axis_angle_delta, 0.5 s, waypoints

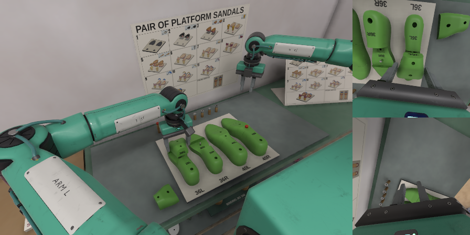R 633 -330 169, 0 0 -100, -84 -54 0, 31. L 519 94 106, 1 0 -100, 9 100 0, 73. Base. Camera 84 257 614, 73 -28 -62, -42 -90 -8

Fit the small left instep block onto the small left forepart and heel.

right position: 0.0 0.0 0.0
left position: -0.2 0.0 -2.2; rotation: 0.11 0.15 0.98 0.5; gripper: 6.3
base: 0.0 0.0 0.0
